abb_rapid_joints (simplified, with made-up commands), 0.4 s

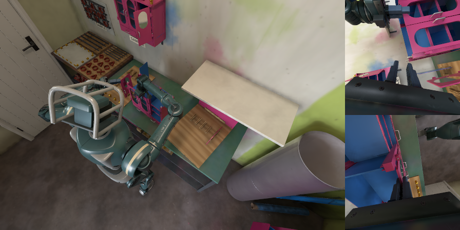R joints 96 -1 -92 81 97 -77 -4, 423 135 277, 2 21 -98, -100 7 0, 4. L joints -49 54 46 130 126 -26 6, 396 329 335, 82 -56 -11, 16 40 -90, 23. Torso joints 492. Base. Camera -45 -447 1234, 43 28 -86, 59 -81 3
T_ROB_R: MoveAbsJ [96.4,-1.1,-91.5,80.9,97.3,-77.4,-3.9], v10, fine, tool0;
T_ROB_R: g_MoveTo 3.8;
T_ROB_L: MoveAbsJ [-49.5,53.8,45.9,130.4,126.0,-26.2,6.4], v10, fine, tool0;
T_ROB_L: g_MoveTo 22.8;
Set_torso [491.8];
Set_base [0.0,0.0,0.0];

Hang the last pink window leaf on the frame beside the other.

T_ROB_R: MoveAbsJ [98.1,-0.2,-90.4,81.7,98.8,-78.8,-3.9], v50, fine, tool0;
T_ROB_R: g_MoveTo 19.8;
T_ROB_L: MoveAbsJ [-36.2,61.6,32.9,120.7,125.1,-25.1,-2.3], v150, fine, tool0;
T_ROB_L: g_MoveTo 31.2;
